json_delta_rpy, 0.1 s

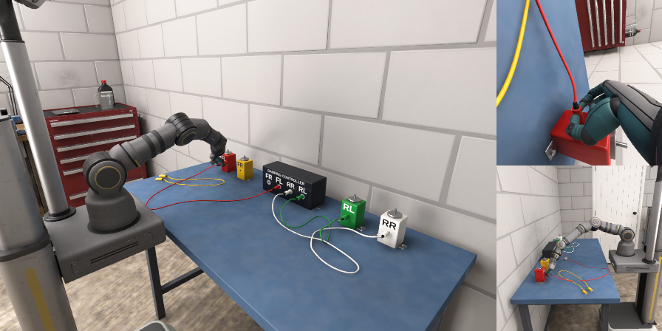R 639 260 38, 54 2 -84, -4 100 0, 3, tips 16 27 90, 16 48 91, 5 37 54. Base. Camera -122 -855 526, 60 72 -34, 76 -65 -2

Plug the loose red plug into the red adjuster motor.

{"arm": {"position": {"x": 2.1, "y": -0.3, "z": 0.2}, "rotation": {"roll": 0.1, "pitch": -0.3, "yaw": 0.7}, "grip": 0.00, "thumb": {"thumb_x": 0.2, "thumb_y": 1.4, "thumb_z": -1.0}}}
